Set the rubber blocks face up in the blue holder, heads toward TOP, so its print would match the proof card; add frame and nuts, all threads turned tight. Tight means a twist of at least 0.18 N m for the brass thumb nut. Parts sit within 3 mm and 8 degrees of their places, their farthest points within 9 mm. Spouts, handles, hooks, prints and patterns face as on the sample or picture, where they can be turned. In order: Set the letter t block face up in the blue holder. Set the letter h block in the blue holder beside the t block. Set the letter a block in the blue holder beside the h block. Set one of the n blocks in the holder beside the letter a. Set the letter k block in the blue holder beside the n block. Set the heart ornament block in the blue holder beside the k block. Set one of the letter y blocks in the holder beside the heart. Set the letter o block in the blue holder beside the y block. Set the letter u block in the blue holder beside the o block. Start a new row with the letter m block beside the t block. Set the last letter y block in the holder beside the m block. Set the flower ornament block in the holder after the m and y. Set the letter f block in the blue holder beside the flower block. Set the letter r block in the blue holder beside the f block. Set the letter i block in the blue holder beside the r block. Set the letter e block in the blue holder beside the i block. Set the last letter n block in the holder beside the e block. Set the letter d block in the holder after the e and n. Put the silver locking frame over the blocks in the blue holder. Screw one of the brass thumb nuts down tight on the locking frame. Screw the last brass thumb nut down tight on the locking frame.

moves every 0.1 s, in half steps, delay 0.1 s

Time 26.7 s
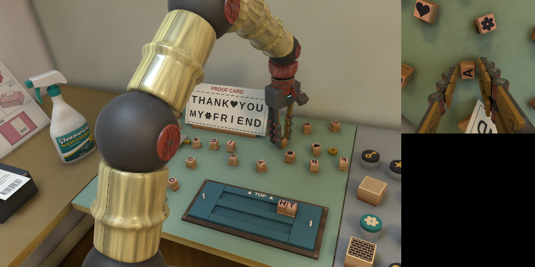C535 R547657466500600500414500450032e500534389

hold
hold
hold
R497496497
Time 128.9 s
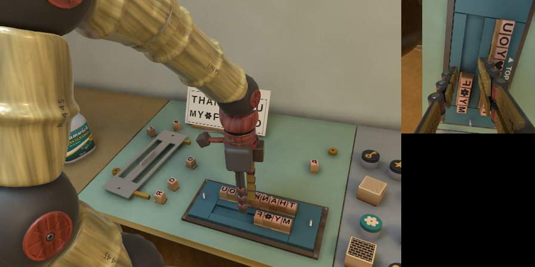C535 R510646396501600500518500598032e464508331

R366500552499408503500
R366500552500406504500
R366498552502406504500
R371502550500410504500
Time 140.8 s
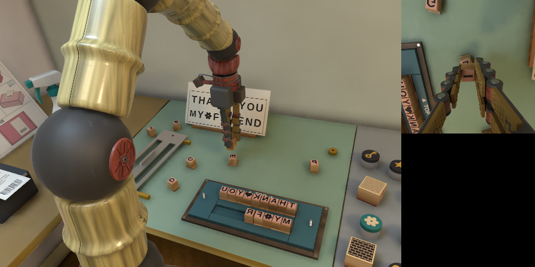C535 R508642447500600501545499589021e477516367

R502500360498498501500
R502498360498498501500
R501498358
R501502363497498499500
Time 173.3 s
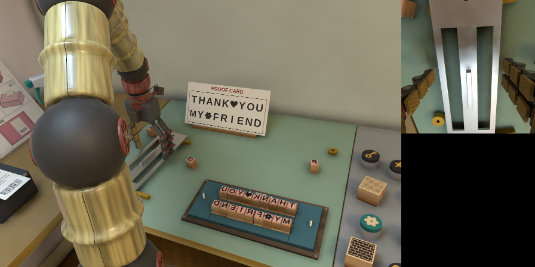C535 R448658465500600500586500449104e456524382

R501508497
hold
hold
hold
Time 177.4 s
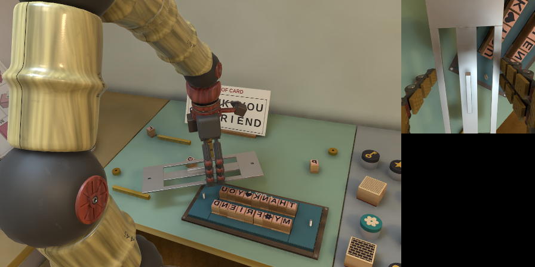C535 R497645421499600501506501400096e468510345

R585498423497544499500
R585498423497542497500
R585500423498538496500
R578510428499534498500
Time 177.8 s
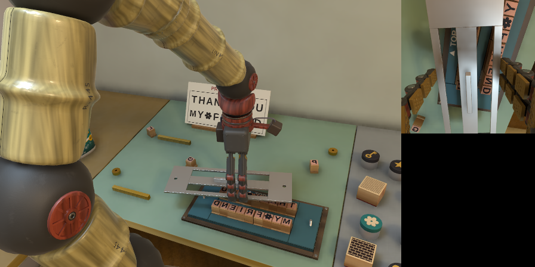C535 R514645406499600501476500403096e470509339

R569520436497530499500
R545530462497520499500
R521532483497510499500
R503522497499504498500
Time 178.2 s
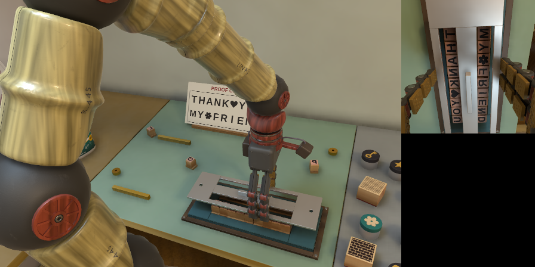C535 R525650396499600500459500409096e473510339

hold
hold
hold
hold
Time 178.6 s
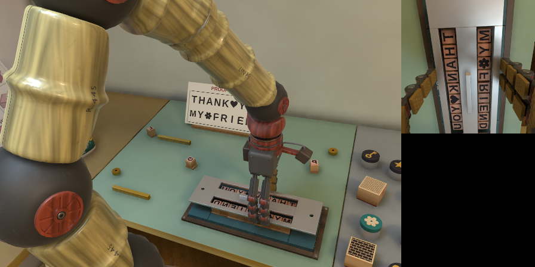C535 R525652396500600500458500409096e474511340

hold
hold
R497498499
hold
hold
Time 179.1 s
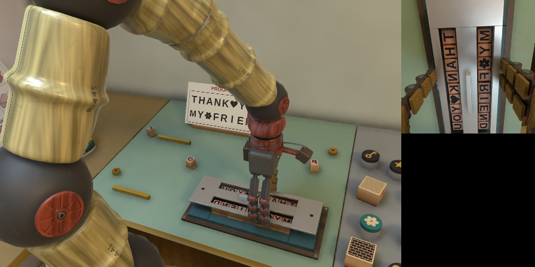C535 R525652396500600500458500409096e475511340

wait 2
R499498498
R499500498
R499504498
R499506498
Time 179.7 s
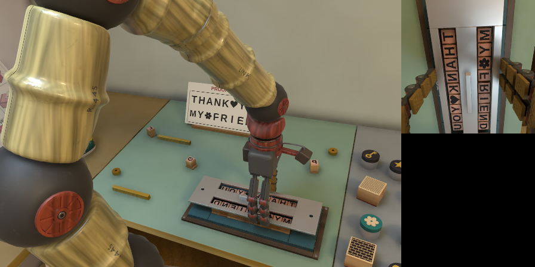C535 R525653396500600500458500409096e475511341

R497508499
R497508499
R499508498
hold
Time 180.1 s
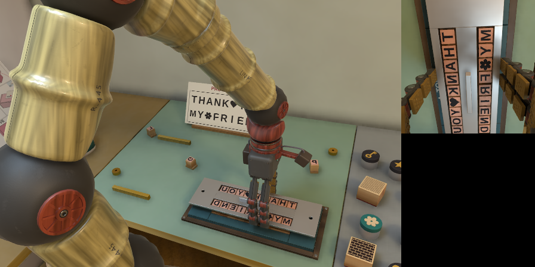C535 R525655396500600500458500409096e476511342

hold
hold
hold
hold
R497506499
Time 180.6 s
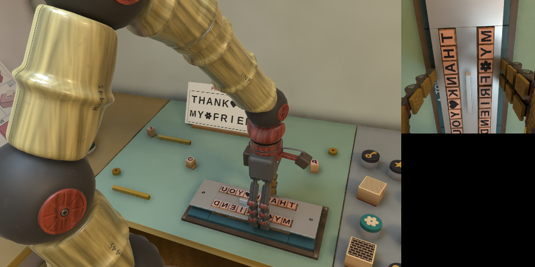C535 R525656396500600500458500409096e476512342

R497512499
R499514498
R499508498
R499504498
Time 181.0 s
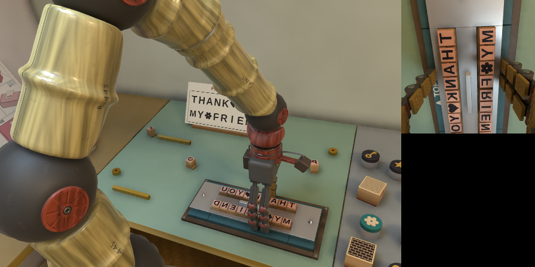C535 R525659396500600500458500409096e478512344

R499502498
R499500498
hold
hold
R499500498500500500510
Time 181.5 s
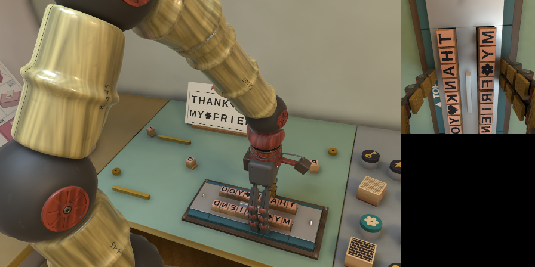C535 R525659396500600500458500409096e478513344

R499500498500500500509
hold
hold
hold
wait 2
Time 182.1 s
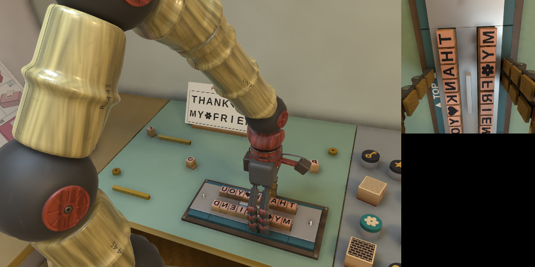C535 R525660396500600500458500409106e478513344

hold
hold
R497478499
R499460498
R499444498
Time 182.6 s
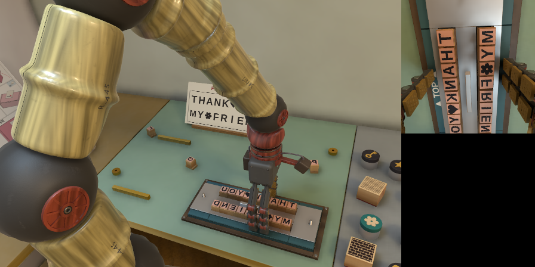C535 R525658396500600500458500409106e478513344

R498446496
R497462499
hold
R499498498
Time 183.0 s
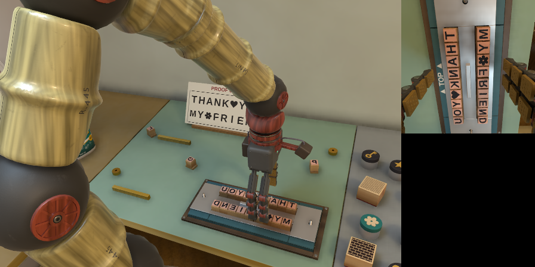C535 R525649396500600500458500409106e473510339

hold
hold
hold
hold
hold
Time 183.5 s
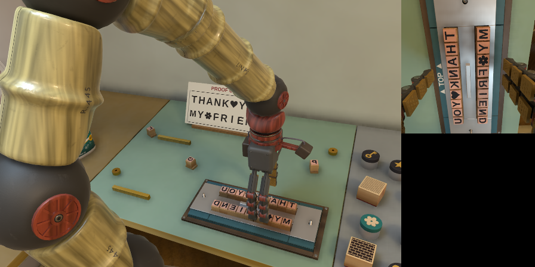C535 R525649396500600500458500409106e473510339

hold
R483496505500492500460
R461496516500484500460
R429494532500480500460
R406494546500478500500
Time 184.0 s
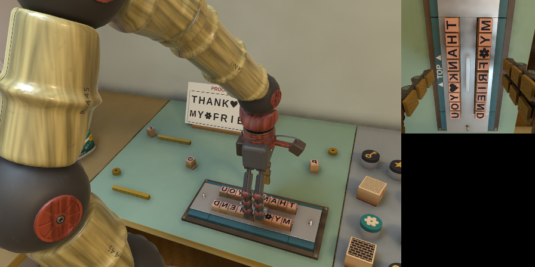C535 R521649398500600500465500406106e472510338

R389492555501476502500
R381492559501474502500
R378492560502472504500
R378494560502470504460
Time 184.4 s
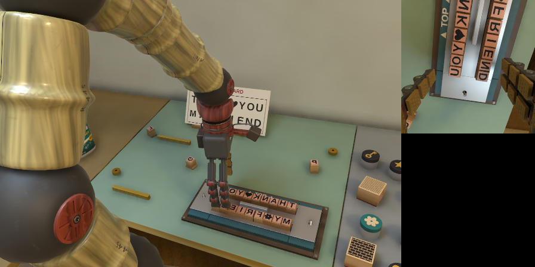C535 R499648409502600499481499402098e467509338

R380492559502470504460
R380492559502470504460
R380492559502470504462
R380492559502470504500
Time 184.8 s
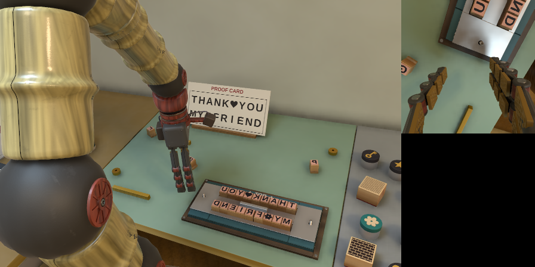C535 R474647421501600499501499400063e464509343

R380492561502470504500
R379492562502470504500
R380494559502470504500
R380492559502472504500
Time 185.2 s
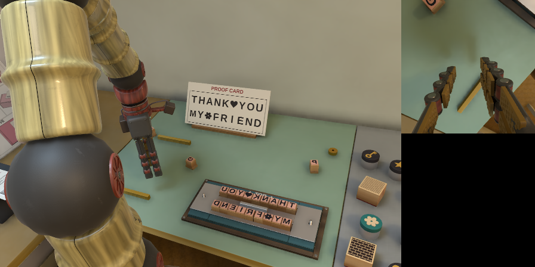C535 R450646434502600499521499402039e459511352

R380494561502474504500
R384498560502476504500
R404520549502478504500
R430542534502482504500
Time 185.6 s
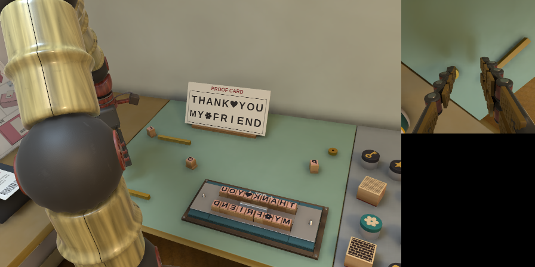C535 R426646445501600500538499408039e451514363

R464550517
R488540507502496504500
R502520499
hold
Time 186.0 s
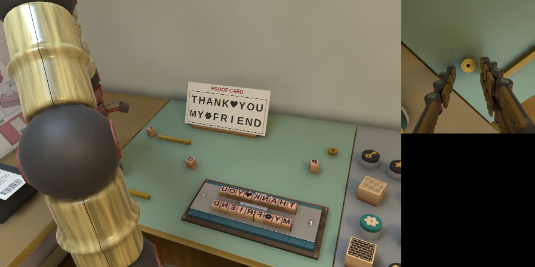C535 R419656449500600500544500410039e446519372

hold
R502498499500500500500
hold
R504502498
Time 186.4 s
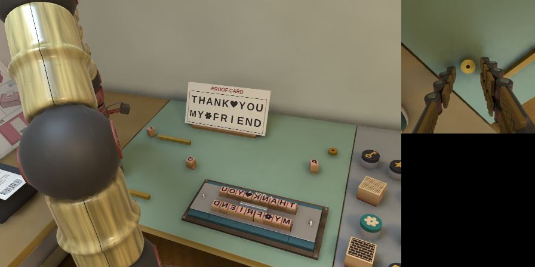C535 R419656449500600500544500410039e446520372

R506510500
R506518500
R504522500
R502516499
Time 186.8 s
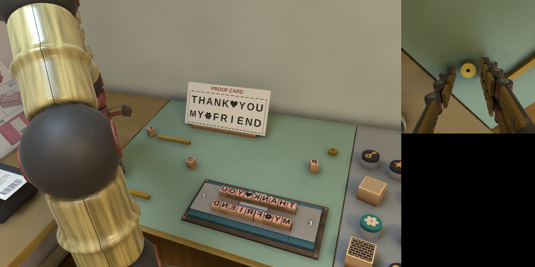C535 R420659449500600500544500410039e446521374

R501506497
R501498497
hold
hold
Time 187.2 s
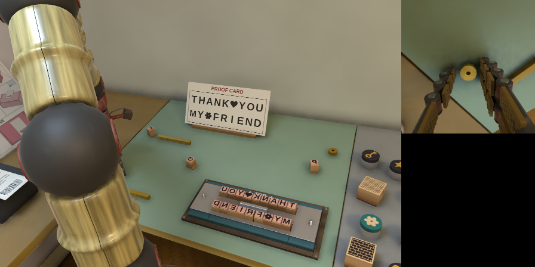C535 R420661449500600500544500410039e445522375

hold
hold
R502496499
R504496498
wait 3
R502496499500500500480
hold
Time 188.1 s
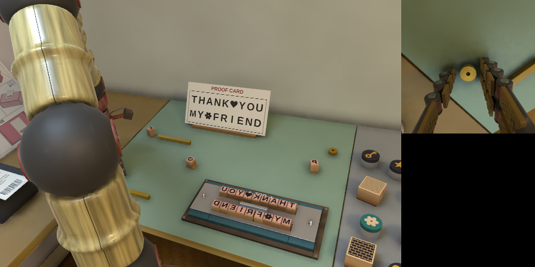C535 R420661449500600500544500410039e445522375

hold
hold
hold
hold
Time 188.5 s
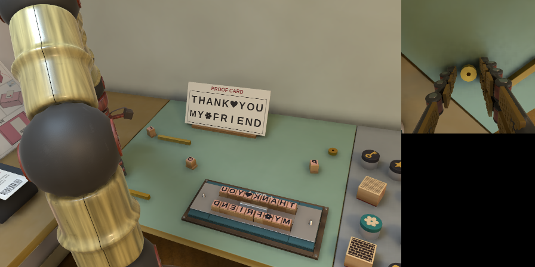C535 R420661450500600500544500410034e445522375

hold
hold
hold
R501496497500500500494
hold
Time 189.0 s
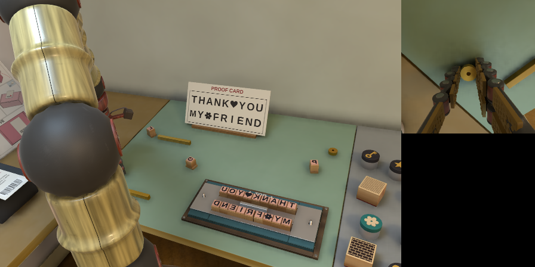C535 R420661450500600500544500410023e445522375

hold
hold
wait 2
R501476497
R505454496500498500500
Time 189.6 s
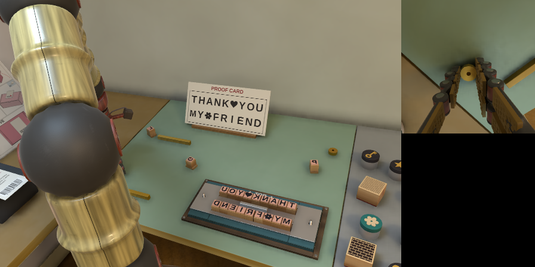C535 R420661449500600500544500410023e445522375

R524428485502492499500
R552424469500484500500
R586440453500480500500
R611470440498476501500
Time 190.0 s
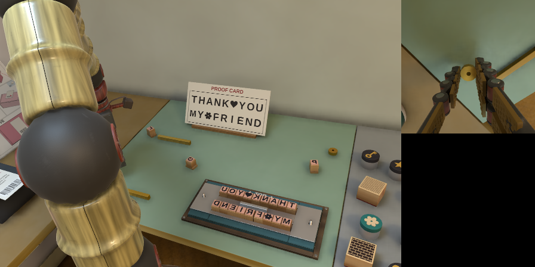C535 R424650447500600500549500413023e449516367

R623494431497474499500
R625498430499472498500
R625498430499472498500
R627498429499470498500
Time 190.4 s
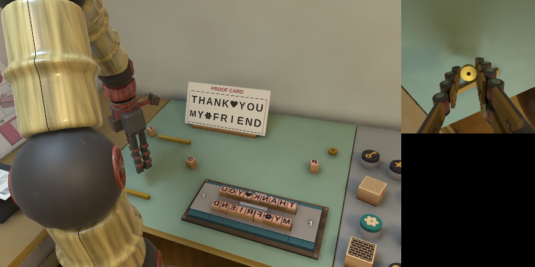C535 R447646435499600500563501423023e458511353

R627500429498470496500
R625500430498472496500
R614504437498474496500
R600510445499476498500
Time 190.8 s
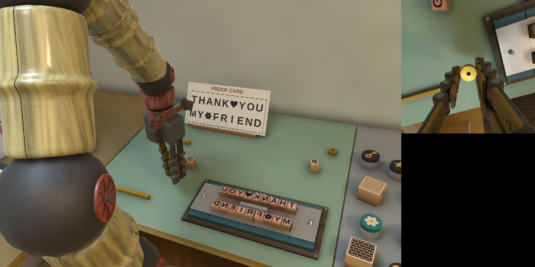C535 R472646421499600500577501437023e463509342

R571520462498482496500
R540524477498486496500
R516518491
R503508497
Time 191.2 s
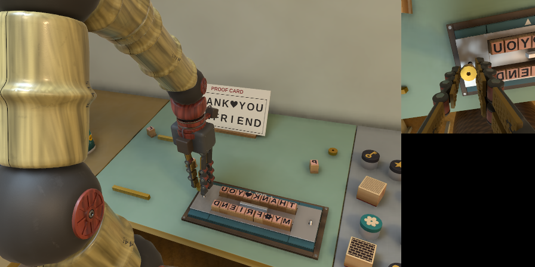C535 R487650413500600500585500447023e465509340

hold
hold
hold
R502500499
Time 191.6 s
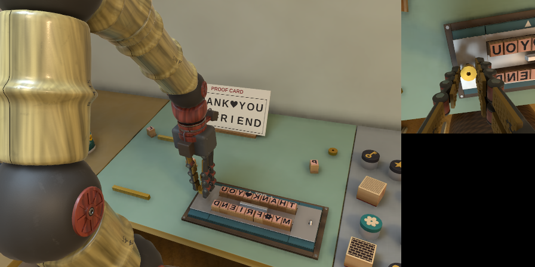C535 R487651413500600500586499448023e466510341

R502504499
R502506499
R500506500
R499506498
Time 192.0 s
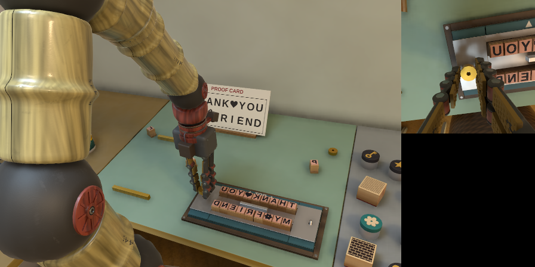C535 R487652413500600500586499448023e466510342

R501508497
hold
hold
hold
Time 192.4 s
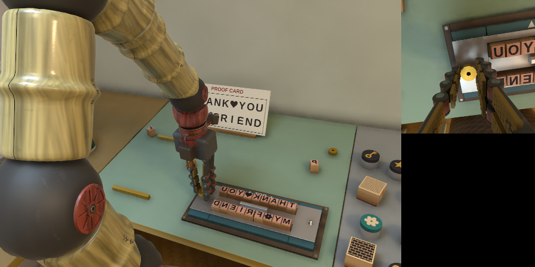C535 R487654413500600500586500448023e466510343

R499502498501500502490
R499506498501508502500
R501504497500548500500
R502500499500594500500
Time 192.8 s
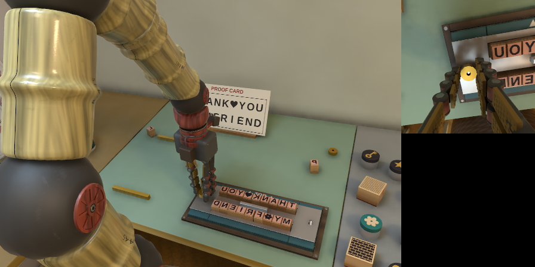C535 R487655413500600500583500445023e467511344

R502498499500622500500
R502498499499630498500
R502498499499630498500
R502498499500630500500
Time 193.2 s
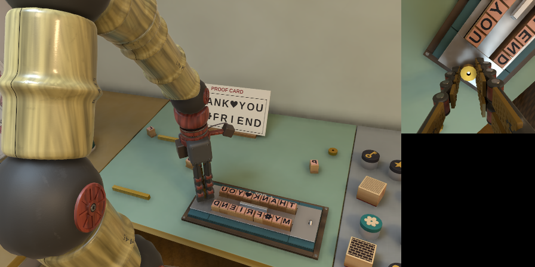C535 R487655413500600500516500401023e467511344

R502498499500628500500
R502498499500628500500
R502498499500628500500
R502498499500630500500
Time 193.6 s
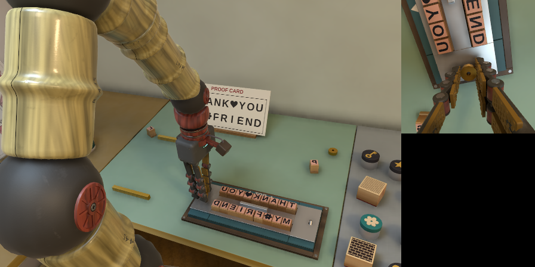C535 R487655413500600500434500425023e467511344

R502498499500630500500
R504498498502630499500
R504498498502630499500
R503498497500630500500
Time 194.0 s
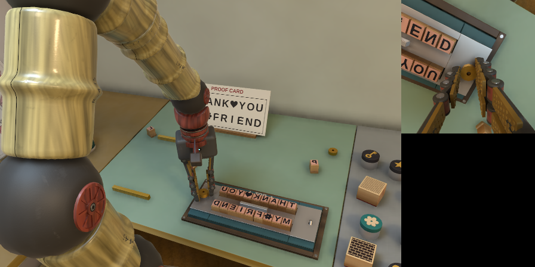C535 R487655413500600500400500504023e467511344

R501498497500628500500
R501498497499628498500
R501498497499630498500
R501498497500630500500
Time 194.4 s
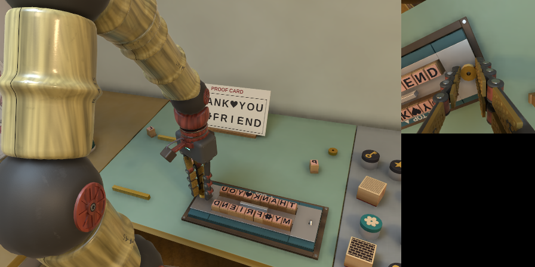C535 R487655413500600500440500580023e467511344

R501498497500630500500
R501498497499628498500
R501498497499628498500
R501498497500628500500
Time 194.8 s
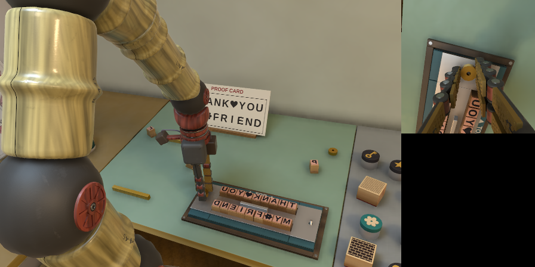C535 R487655413500600500524500597023e467511344

R501498497500630500500
R501498497500630500500
R499498498499630498500
R499498498499622498500
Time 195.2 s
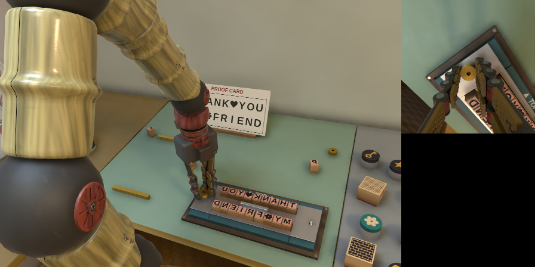C535 R487655413500600500591500542023e467511344

R499498498500580500500
hold
R501498497500506500500
hold
